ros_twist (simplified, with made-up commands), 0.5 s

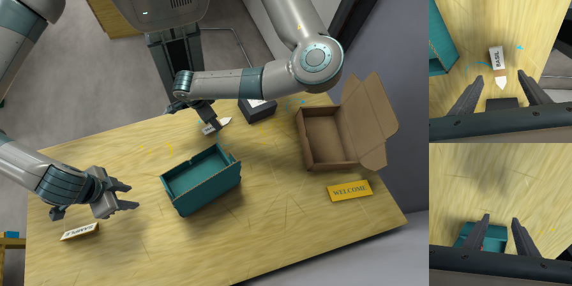R 568 -270 132, -5 17 -98, -96 -27 0, 50. L 339 58 67, -6 27 -96, -97 -24 0, 77. Base. Camera 784 -22 836, -41 7 -91, 27 96 -5

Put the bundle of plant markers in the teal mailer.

right_twist: {linear: {x: 0.000, y: 0.000, z: 0.000}, angular: {x: 0.00, y: 0.00, z: 0.00}}
right_gripper: {position: 0.050}
left_twist: {linear: {x: -0.003, y: 0.029, z: -0.084}, angular: {x: 0.00, y: 0.00, z: -0.02}}
left_gripper: {position: 0.057}
cmd_vel: {linear: {x: 0.000, y: 0.000}, angular: {z: 0.000}}
